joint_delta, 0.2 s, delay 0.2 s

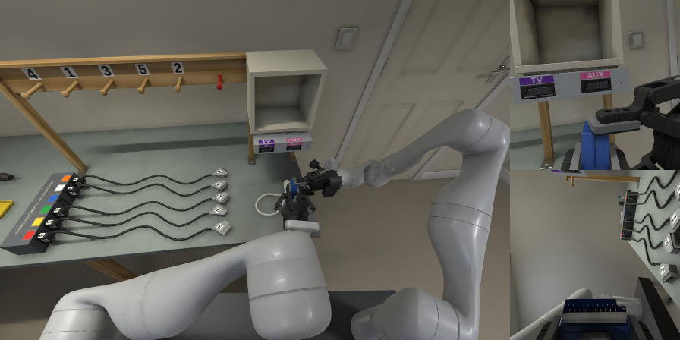R joints -28 66 -20 99 -55 89 71, 442 -154 182, -24 97 8, 7 10 -99, 52. L joints 87 61 6 104 99 86 -161, 423 -136 182, 100 -7 7, -6 -99 -9, 19. Camera 22 -1 744, 66 -1 -75, -2 -100 0

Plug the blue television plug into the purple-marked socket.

R500500500500500500500517 L500500500500500500500481
